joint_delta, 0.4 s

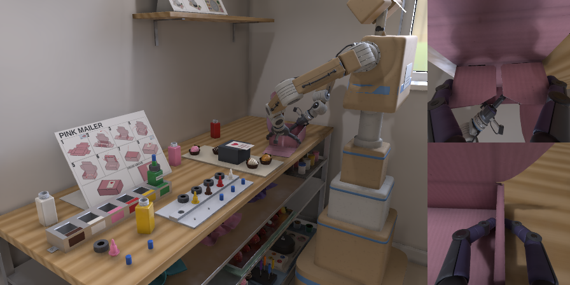R joints 73 14 -132 91 -10 -59 -136, 473 -119 24, 73 13 -67, 17 -99 0, 7, tips 0 -11 145, 0 12 146. L joints 60 34 -98 83 -26 8 -41, 401 86 33, 11 -70 -71, 99 15 0, 126, tips 0 87 138, 0 -84 139. Torso joints 574. Base. Camera -286 1677 578, 56 -77 -31, -81 -58 -1

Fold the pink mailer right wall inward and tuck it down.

R505492483504521486497521t500491500i500512500 L501500499503500498498500t500497502i500502501 B500500500
